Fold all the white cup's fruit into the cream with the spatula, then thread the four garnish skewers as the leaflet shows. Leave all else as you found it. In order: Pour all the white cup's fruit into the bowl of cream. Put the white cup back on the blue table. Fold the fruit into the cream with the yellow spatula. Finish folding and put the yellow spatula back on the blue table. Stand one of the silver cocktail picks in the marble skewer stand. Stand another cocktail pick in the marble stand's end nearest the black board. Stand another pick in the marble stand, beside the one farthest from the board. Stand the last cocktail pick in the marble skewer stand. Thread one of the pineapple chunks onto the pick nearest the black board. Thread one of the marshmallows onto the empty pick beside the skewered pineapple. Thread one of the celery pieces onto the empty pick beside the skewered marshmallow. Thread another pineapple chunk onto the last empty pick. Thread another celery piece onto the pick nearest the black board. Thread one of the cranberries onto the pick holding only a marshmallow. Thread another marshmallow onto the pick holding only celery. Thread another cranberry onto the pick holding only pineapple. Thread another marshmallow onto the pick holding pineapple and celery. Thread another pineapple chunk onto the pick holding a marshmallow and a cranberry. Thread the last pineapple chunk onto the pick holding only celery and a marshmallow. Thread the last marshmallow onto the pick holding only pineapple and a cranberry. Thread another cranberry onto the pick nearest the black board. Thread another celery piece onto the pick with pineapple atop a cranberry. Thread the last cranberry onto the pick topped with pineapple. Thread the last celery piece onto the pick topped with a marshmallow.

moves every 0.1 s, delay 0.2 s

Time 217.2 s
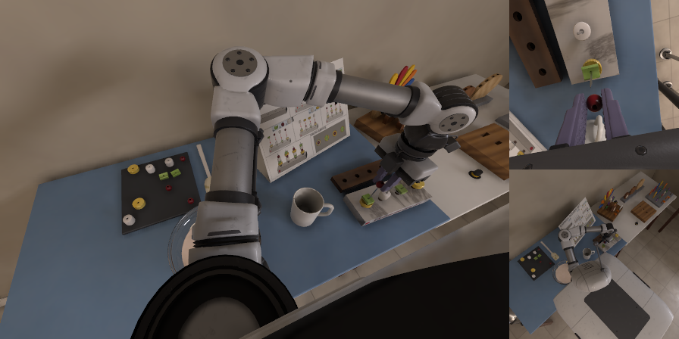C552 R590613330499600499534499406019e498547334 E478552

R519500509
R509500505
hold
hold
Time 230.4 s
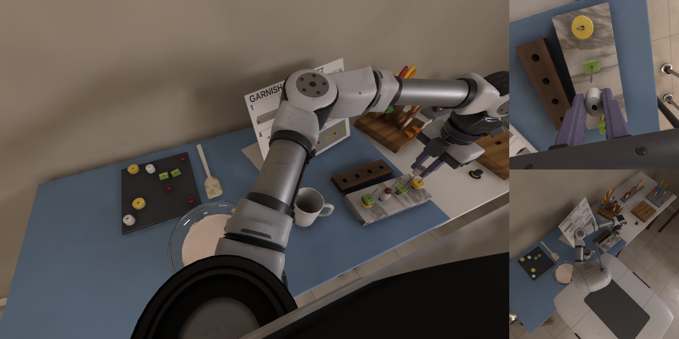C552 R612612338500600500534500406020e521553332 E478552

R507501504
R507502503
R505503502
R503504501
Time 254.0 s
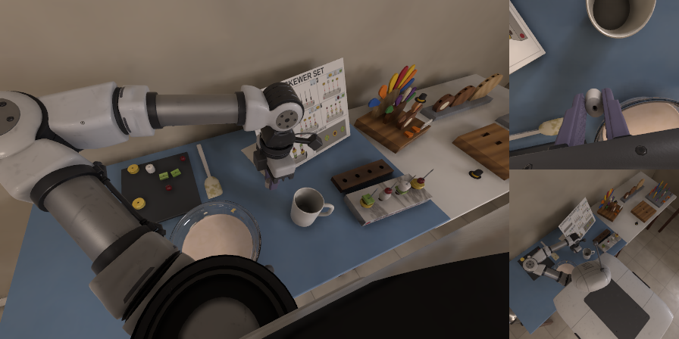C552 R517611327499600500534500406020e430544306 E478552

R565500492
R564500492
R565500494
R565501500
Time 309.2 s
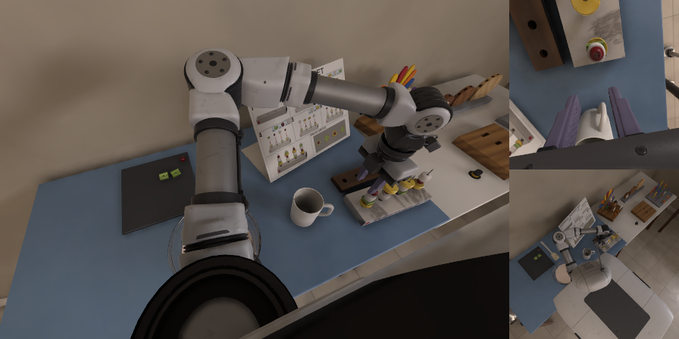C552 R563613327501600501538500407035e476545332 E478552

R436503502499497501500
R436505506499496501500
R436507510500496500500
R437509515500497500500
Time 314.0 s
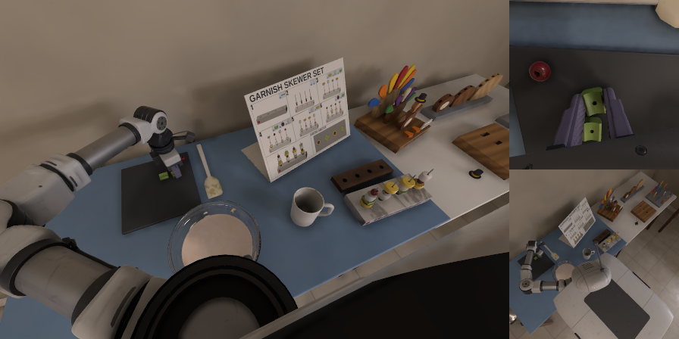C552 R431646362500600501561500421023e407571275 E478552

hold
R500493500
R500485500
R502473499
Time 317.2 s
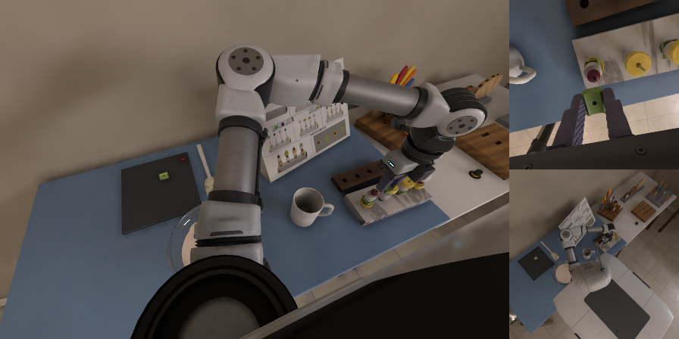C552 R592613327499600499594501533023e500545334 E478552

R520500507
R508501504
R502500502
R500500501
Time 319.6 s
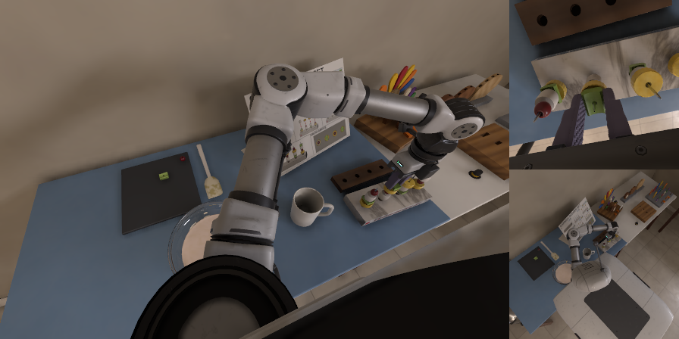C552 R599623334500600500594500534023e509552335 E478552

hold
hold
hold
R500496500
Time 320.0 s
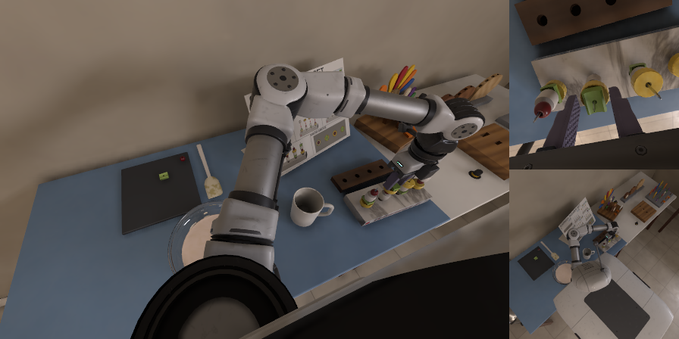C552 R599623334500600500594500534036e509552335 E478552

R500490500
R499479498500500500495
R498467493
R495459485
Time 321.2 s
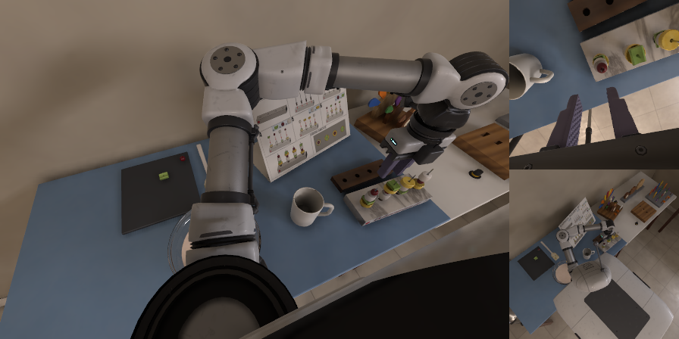C552 R573599328501600500599499514031e482545333 E478552

R436505517499517501500e438511486
R436505518499518501500e439508480
R436504518500518501500
R436504517500517500500
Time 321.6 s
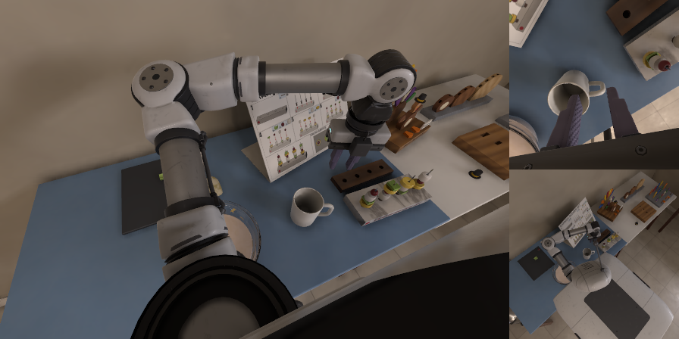C552 R546601335500600500599500488031e456550327 E478552

R437505517500517500500
R437505517499517501500
R436505517499517501500
R437504517500518501500
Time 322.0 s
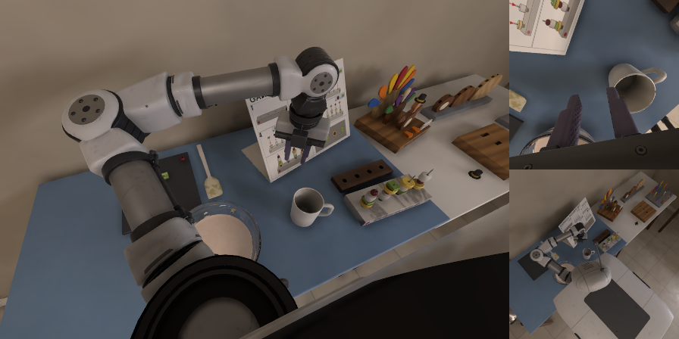C552 R519603342501600500593500463031e433557314 E478552

R437504517500518501500e466509463
R437504517500517500500e471493459
R436505517500517500500e475494461
R436504517500518500500
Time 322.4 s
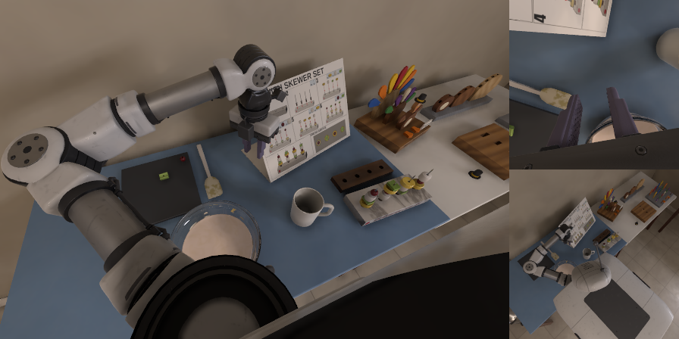C552 R489605350501600500579500438031e418559298 E478552

R437504517500518500500
R437505517500518501500
R437505517500518501500
R438508518500517501500
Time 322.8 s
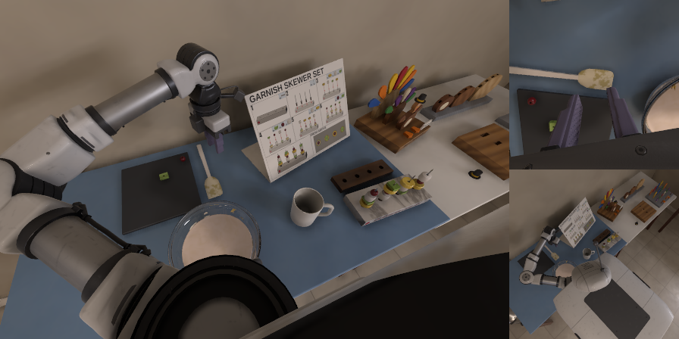C552 R465607357501600500562500422031e411563285 E478552

R441515521500517500500
R450526525500515500500
R461538529501512501500
R475544530501509501500
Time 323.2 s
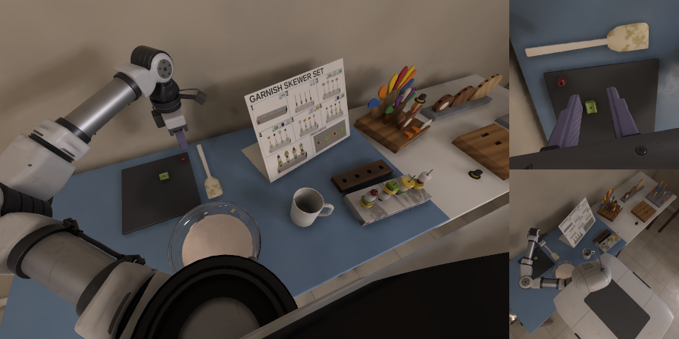C552 R440613366501600500542499409031e409568282 E478552

R488544527501506501500
R498536520
R503524513
R503513508
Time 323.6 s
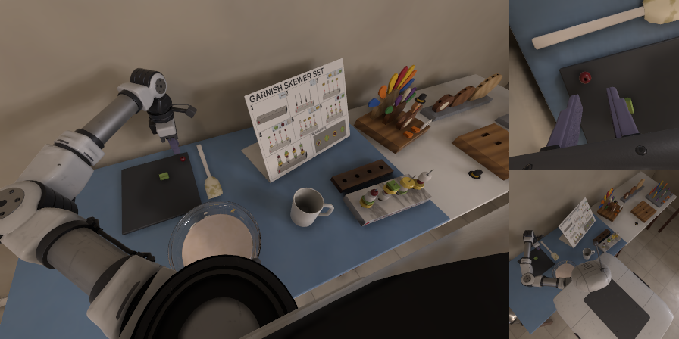C552 R433632377501600500534500406031e411576288 E478552

hold
R501501501500500500500
hold
hold
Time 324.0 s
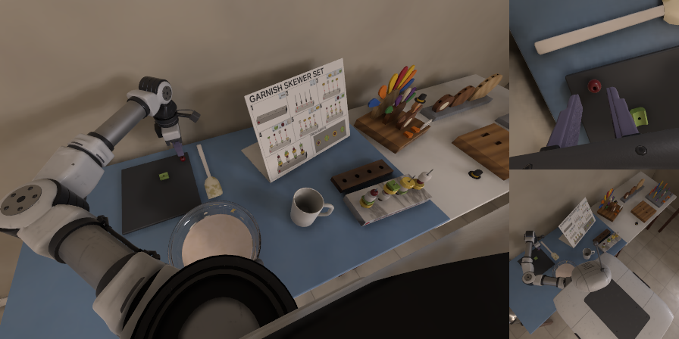C552 R433634378500600501534500406031e412578290 E478552

hold
R500506500
R500513500
R499520500e501513501
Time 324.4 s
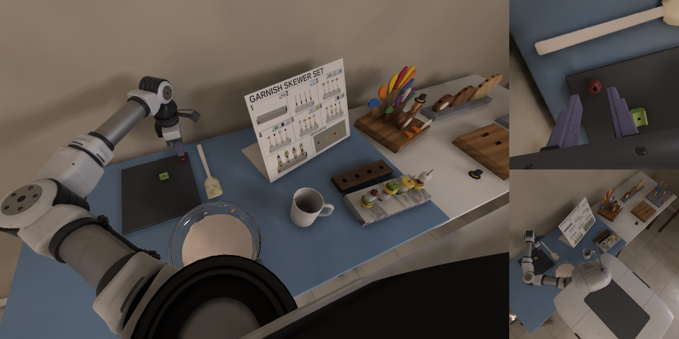C552 R434635378500600501534500406031e412578290 E478552

R499523500e501515500
R500522500
R500516500500500501500
R500509500
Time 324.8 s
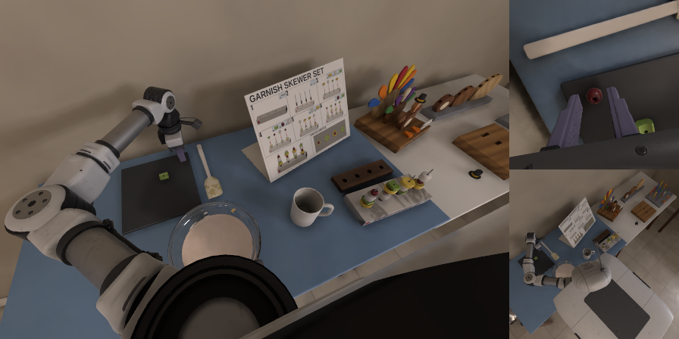C552 R433644378500600500534500406031e413583290 E478552

hold
hold
R500499500500500500497
hold
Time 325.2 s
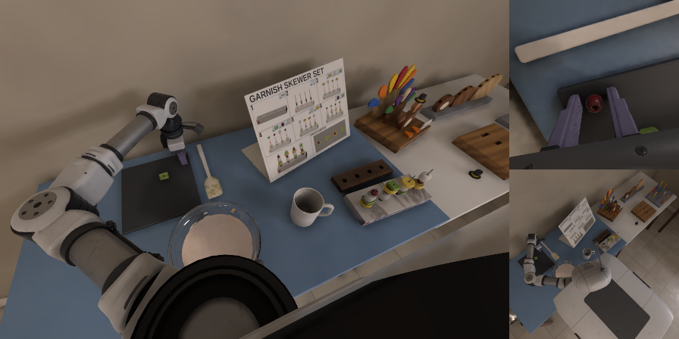C552 R433646378500600500534500406031e413584290 E478552

R500500500
hold
hold
R500500500500500500497
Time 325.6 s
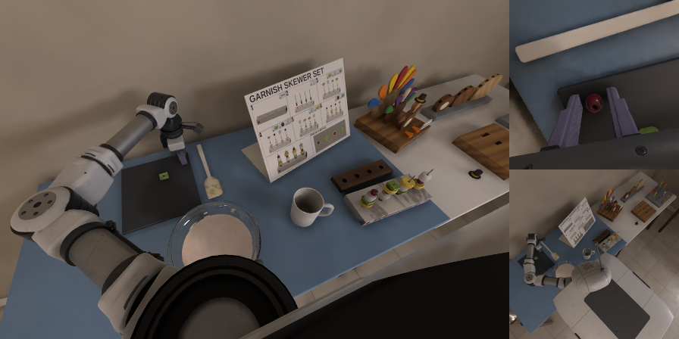C552 R433646378500600500534500406028e413584290 E478552

hold
R500500500500500500497
hold
R500500500500500500497
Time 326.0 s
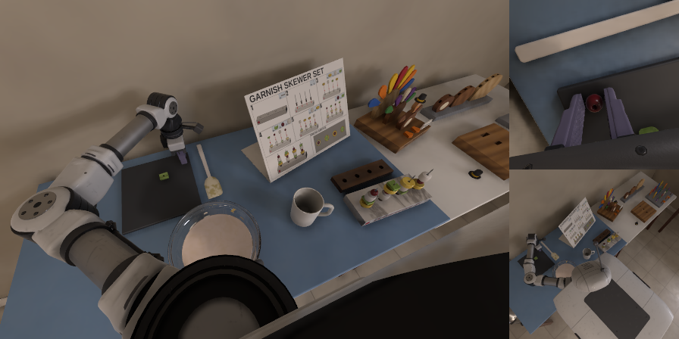C552 R433646378500600500534500406022e413584290 E478552

hold
R500500500500500500497
hold
hold
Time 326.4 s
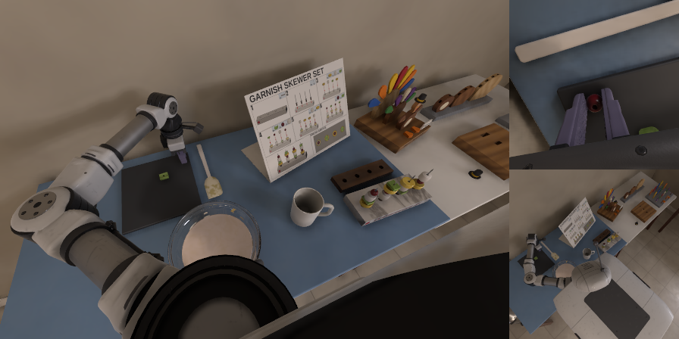C552 R433646378500600500534500406019e413584290 E478552

hold
hold
R500493500
R501485500
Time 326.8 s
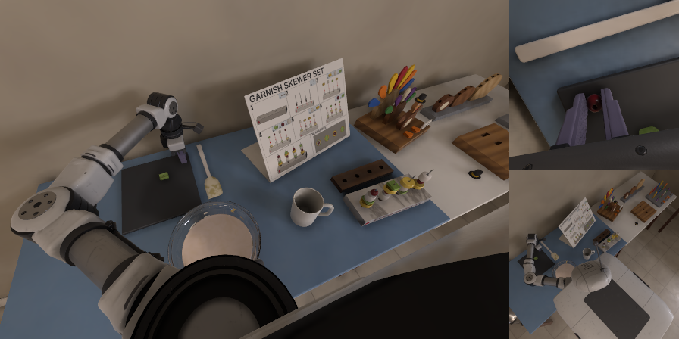C552 R433646378500600500534500406018e413584290 E478552

R503473498
R507466495
R519468489
R532477481
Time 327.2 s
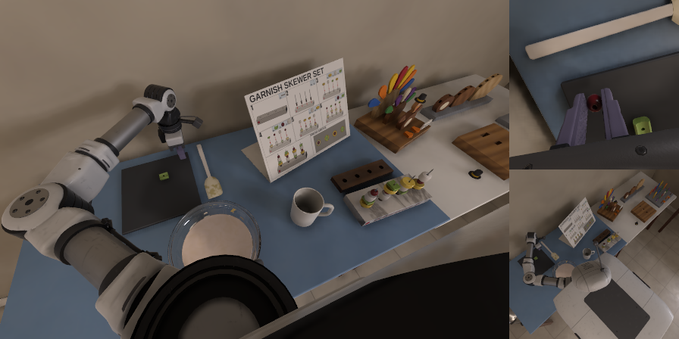C552 R435636377499600500534501406018e412579289 E478552

R545484474
R553487469
R557488467e500498500
R557487466e501498503
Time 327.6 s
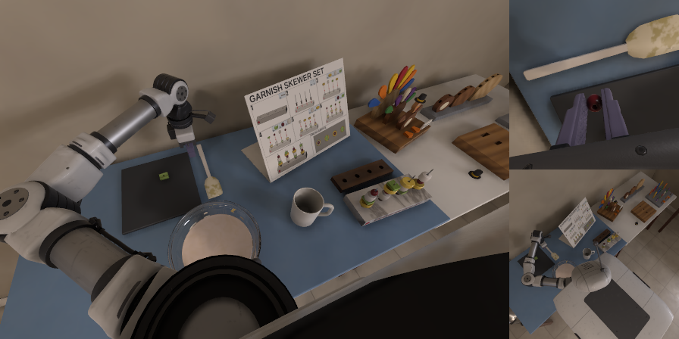C552 R456627365499600500534501406018e411575287 E478552

R558488466
R558488467499500499500
R558488467
R558487467
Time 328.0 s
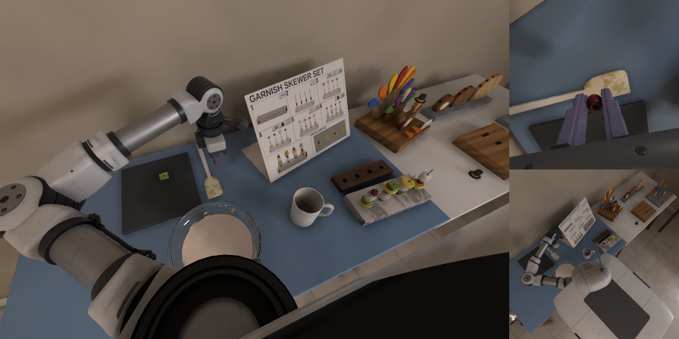C552 R477622353499600500534501406018e412573290 E478552

R558487466
R559487467
R559488467
R560488468500500499500e534489539
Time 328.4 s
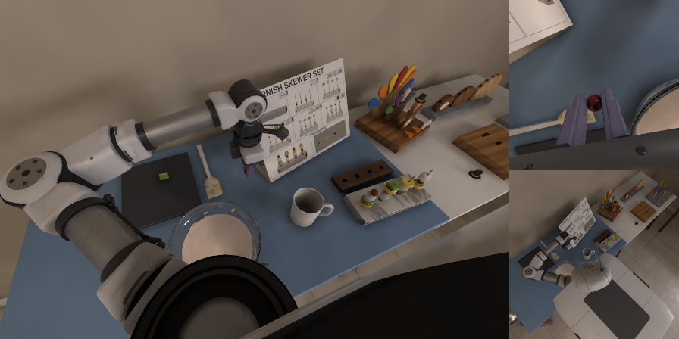C552 R501617338499600500534500406018e419568301 E478552

R561490472e542490542
R563492477
R566495482
R567497488
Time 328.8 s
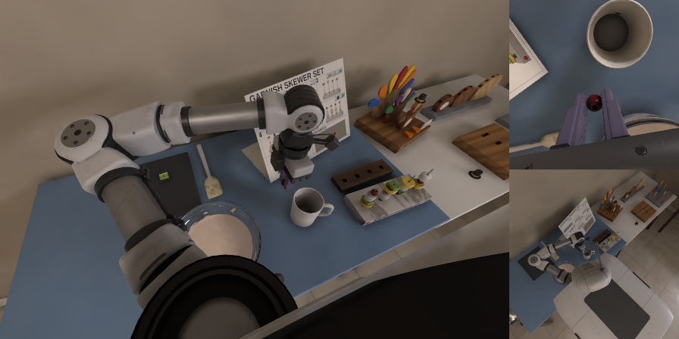C552 R530612325500600500533500406018e437562318 E478552

R568498494
R568499499
R568500505
R567500511
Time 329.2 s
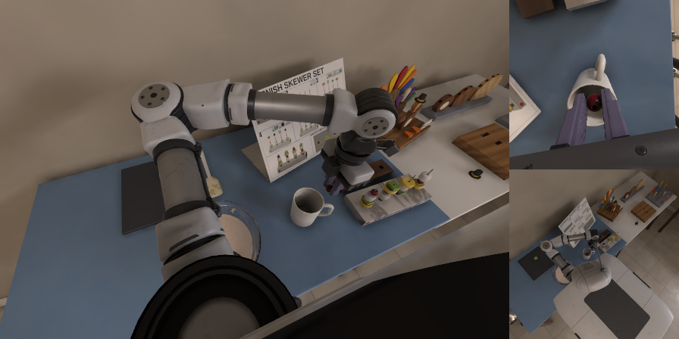C552 R559611323499600499533500406018e465557333 E478552

R566501516e563503509
R565501521e563505504
R564501524501500499500e560506500
R563501524
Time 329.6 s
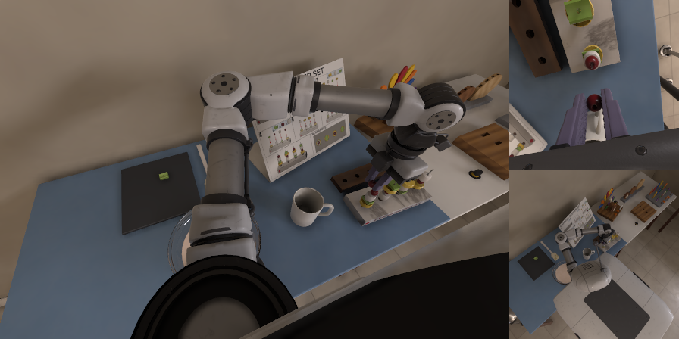C552 R583611329499600499534499406018e493557337 E478552

R557501522
R547502519
R533501514
R520501510
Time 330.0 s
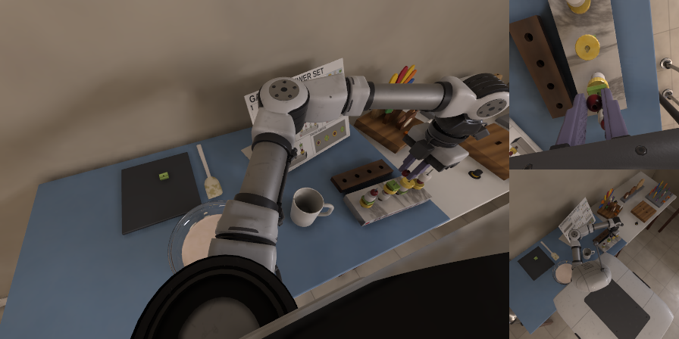C552 R607612337500600499534499406018e516559334 E478552

R509500506
hold
R500500502
hold
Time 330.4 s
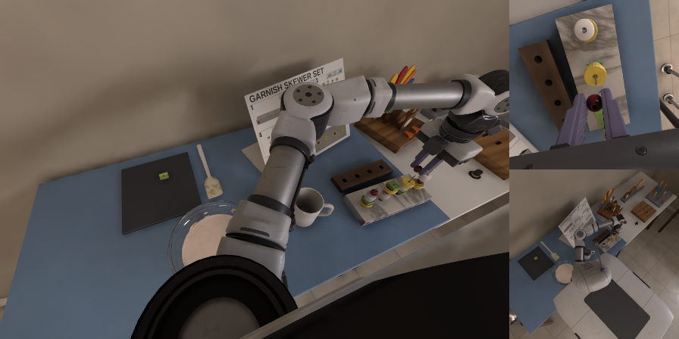C552 R612612340500600500534500406018e522559333 E478552

hold
R503501500
R506502499
R506504499
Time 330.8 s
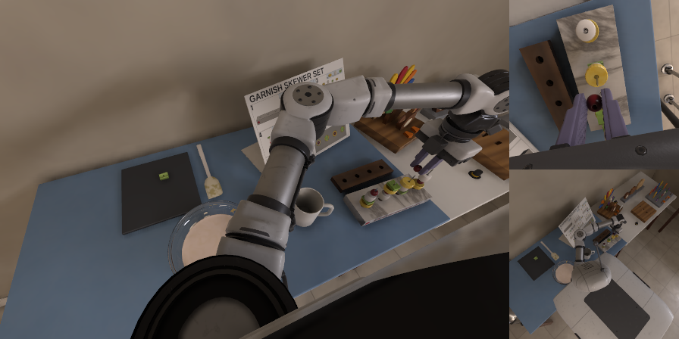C552 R613612340500600500534500406018e522560333 E478552

R505506500
R503507500
R501507500
R500508500
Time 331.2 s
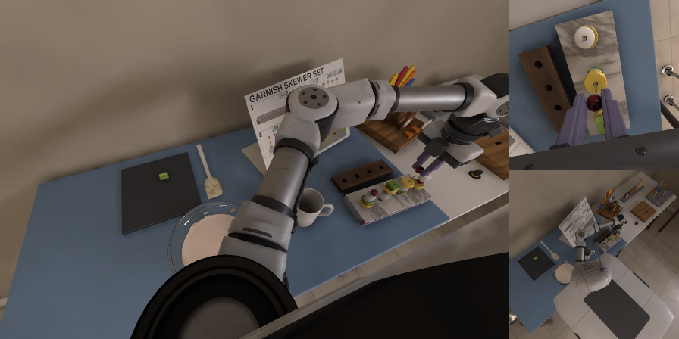C552 R615615340500600500534500406018e525561332 E478552

R500510500
R500512500
R500513500
R500514500
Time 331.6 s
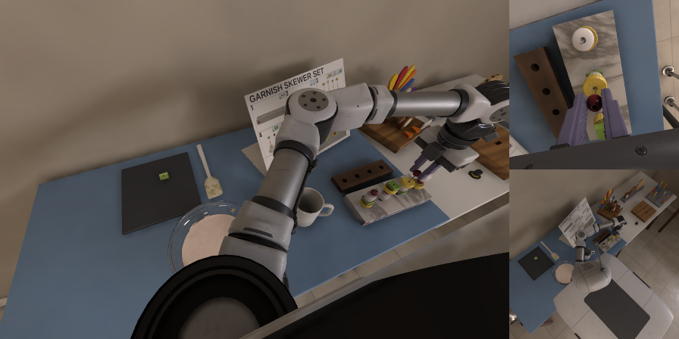C552 R615619340500600500534500406018e524563332 E478552

R500513500
R500510500
R500506500
R500503500
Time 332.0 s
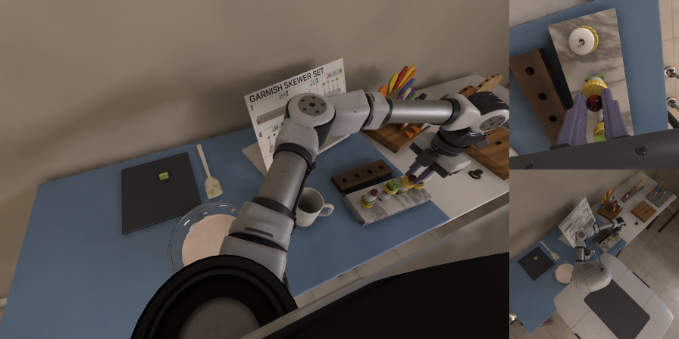C552 R615624340500600500534500406018e524565333 E478552

hold
hold
R500500500500499500514
hold
